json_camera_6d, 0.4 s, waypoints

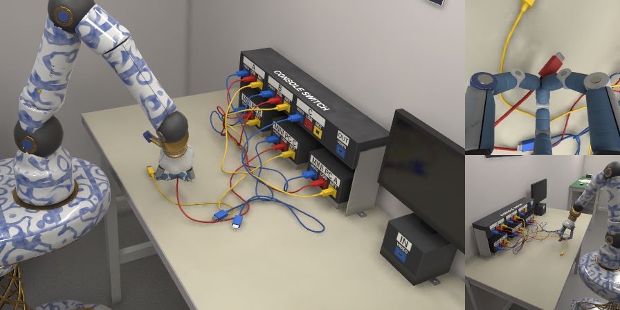R -142 53 1501, -2 47 88, 91 -35 21, 1, tips 0 -12 132, 8 3 131, -4 3 134. Base. Camera 909, 7 -84 -53
{"arm": {"position": [-0.142, 0.053, 1.501], "rotation": [-0.408, -0.810, 0.420, 0.913, -0.353, 0.205], "gripper": 0.001, "thumb": [0.000, -0.012, 0.132], "index": [0.008, 0.003, 0.131], "middle": [-0.004, 0.003, 0.134]}, "base": [0.000, 0.000, 0.000]}

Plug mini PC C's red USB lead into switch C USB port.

{"arm": {"position": [-0.141, -0.009, 1.474], "rotation": [-0.395, -0.813, 0.428, 0.919, -0.345, 0.192], "gripper": 0.000, "thumb": [0.000, -0.005, 0.127], "index": [0.000, 0.000, 0.125], "middle": [0.008, -0.005, 0.124]}, "base": [0.000, 0.000, 0.000]}
